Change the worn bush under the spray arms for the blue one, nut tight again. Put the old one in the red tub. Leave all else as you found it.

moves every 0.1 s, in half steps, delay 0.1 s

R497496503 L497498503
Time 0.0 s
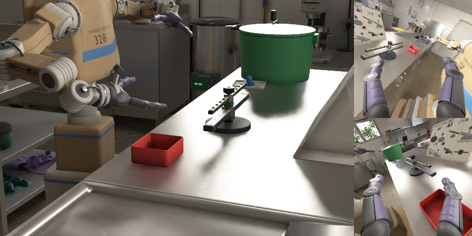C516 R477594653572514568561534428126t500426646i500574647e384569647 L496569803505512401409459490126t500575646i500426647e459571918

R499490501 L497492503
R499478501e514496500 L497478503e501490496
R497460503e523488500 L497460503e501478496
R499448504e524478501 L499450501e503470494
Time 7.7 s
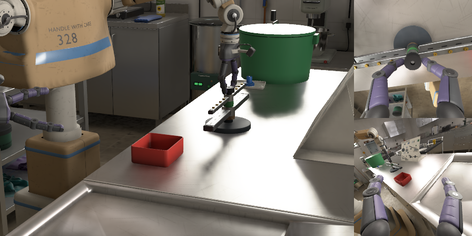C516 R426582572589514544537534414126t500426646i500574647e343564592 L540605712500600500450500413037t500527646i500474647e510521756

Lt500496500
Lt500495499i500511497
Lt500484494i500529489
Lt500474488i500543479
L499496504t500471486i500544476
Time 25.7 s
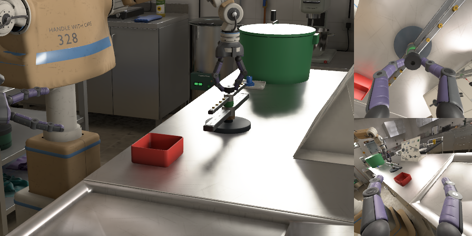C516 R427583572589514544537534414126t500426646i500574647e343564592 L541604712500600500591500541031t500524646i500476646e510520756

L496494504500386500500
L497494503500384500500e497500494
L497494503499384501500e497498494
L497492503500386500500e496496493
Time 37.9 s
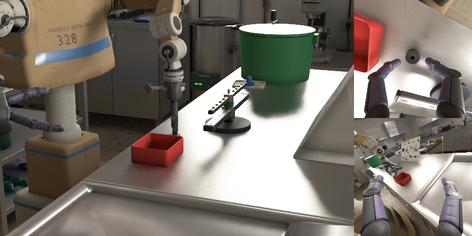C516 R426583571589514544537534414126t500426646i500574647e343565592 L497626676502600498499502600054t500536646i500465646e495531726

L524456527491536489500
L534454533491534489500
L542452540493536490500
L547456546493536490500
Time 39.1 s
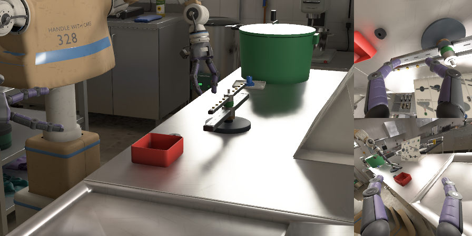C516 R426582572589514544537534414126t500426646i500574647e343564592 L523603699513596474569510572054t500535646i500465646e509510765

L552468550490536490500
L547476546491536489500
L544484540491536489500e504522559
L537490533491536489500e506534554
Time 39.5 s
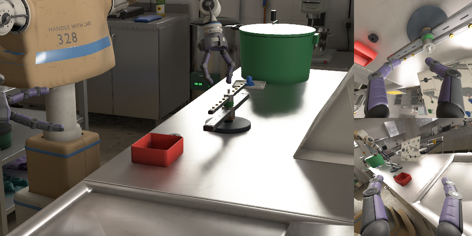C516 R426582572589514544537534414126t500426646i500574647e343564592 L534597708512593464586508551054t500535646i500465646e510511781

L530500529493536490500e506538545
L522510524491536489500
L514520517491536489500
L509528511491532489500
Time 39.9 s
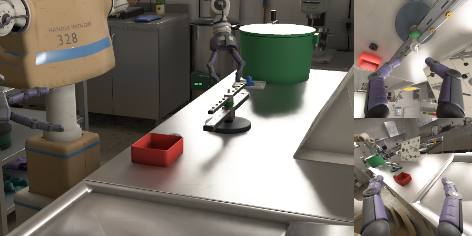C516 R426582572589514544537534414126t500426646i500574647e343564592 L540598712508590456596504527054t500535646i500465646e511518791

L503532508494528492500
L500524506496518496500
hold
hold
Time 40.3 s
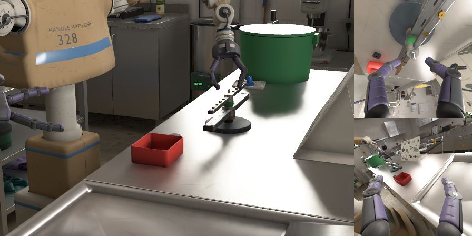C516 R426582572589514544537534413126t500426646i500574647e343564592 L541604713505587452599500510054t500535646i500465646e512523794

hold
hold
L500516503t500495500i500505500
L500534503
L499540504t500495500
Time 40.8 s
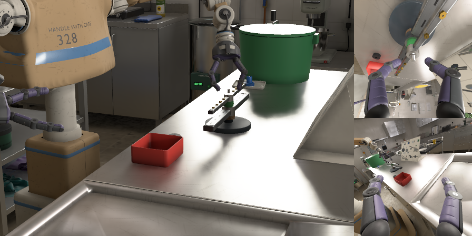C516 R426582572589514544537534413126t500426646i500574647e343564592 L541606713505588452599500511049t500533646i500467646e512523793

L500530503t500495500i500505500
L499518504t500495500
L497504503t500495500i500505500
Lt500495500i500504500
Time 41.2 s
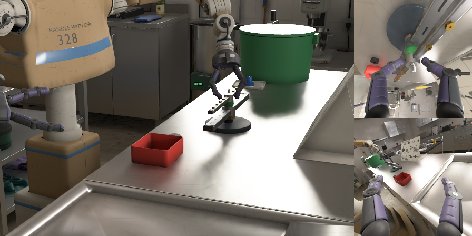C516 R426582572589514544537534414126t500426646i500574647e343564592 L540612713505587452599500511036t500525646i500473646e513527793

Lt500495500i500504500
Lt500499500i500504500
Lt500501500i500504500
Li500501501
Lt500489497i500511497
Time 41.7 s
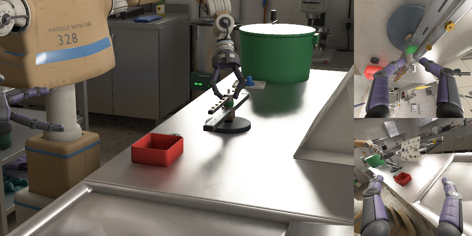C516 R426582572589514544537534414126t500426646i500574647e343564592 L540611713505587452599500511030t500524646i500477647e513527793

L500494503t500480493i500524490
L500470503t500475489i500533483
L496442504
L485430519t500477490i500534484
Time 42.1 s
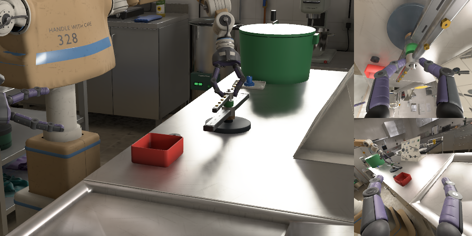C516 R427582572589514544537534414126t500426646i500574647e343564592 L541608713505587452599500511025t500520645i500479646e513526793

L474442539
L458484563
L447526577
L443554581e474550578
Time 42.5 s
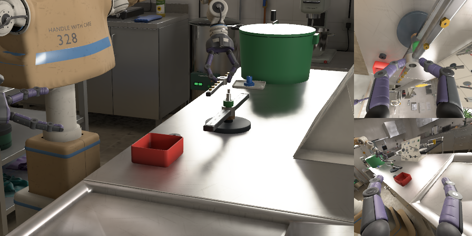C516 R426582572589514544537534414126t500426646i500574647e343564592 L535601722506587452599500511025t500520645i500479646e509522802

L443562581
L445564583500498500500
L445562580
L443564581
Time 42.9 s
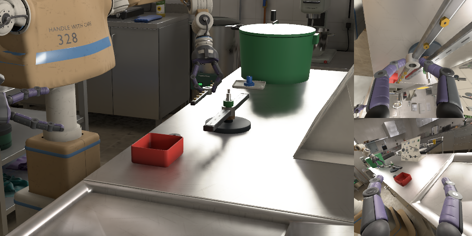C516 R426582572589514544537534414126t500426646i500574647e343564592 L523614738506587451599499512025t500520645i500479646e502532819

L446566579
L457566564501500501500
L468564547
Re503500497 L482552524e489522509
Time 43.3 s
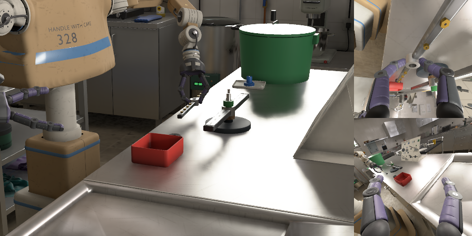C516 R426582572589514544537534413126t500426646i500574647e343564592 L514628752506587452599500512025t500520645i500479646e491541831

L492536511e499516501
L497518503
hold
L499500501
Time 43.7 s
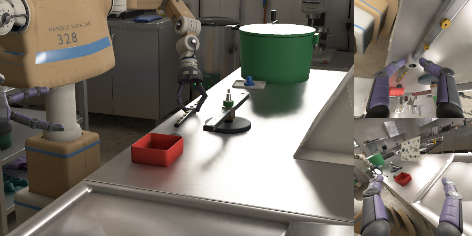C516 R426582572589514544537534413126t500426646i500574647e343564592 L512634754506587452599500512025t500520645i500479646e490544832

hold
Lt500482493i500526489
Lt500494498i500510497
L499498501t500501500i500499500
Lt500503500i500497500
L499494501499498499500t500505500i500496500
L499474501t500515500i500486500
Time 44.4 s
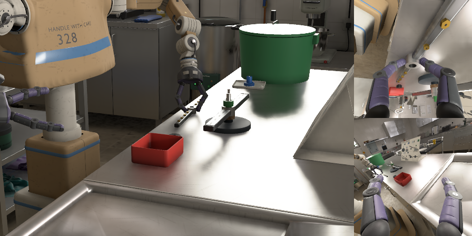C516 R426582572589514544537534413126t500426646i500574647e343564592 L512634754506588452599500512031t500523646i500476646e490544832

L503452497500496500500t500513500i500488500
L517442474500492500500t500508500i500492500
L535442450497486500500
L549450430497482500500
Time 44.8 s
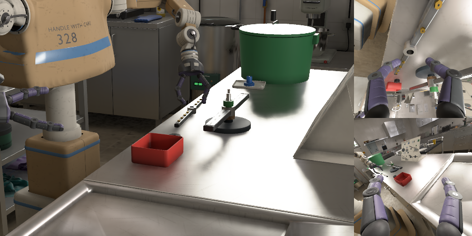C516 R426582572589514544537534413126t500426646i500574647e343564592 L516624749509587451598500518055t500536646i500464646e492542831

L555456420497480500500
Re500500500 L557458416499482499500e565472421
L557460416499482499500
L557460419499482499500
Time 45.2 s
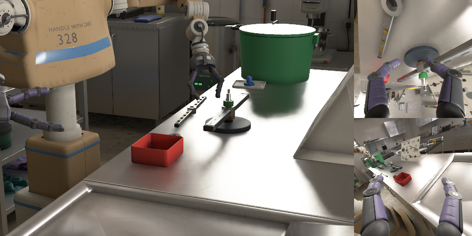C516 R427582572589514543537534413126t500426646i500574647e343564592 L527616734515586452596500529055t500536646i500464646e501539820

L555462420497482500500
L549464430497484500500
L535472447499486499500
L519484471
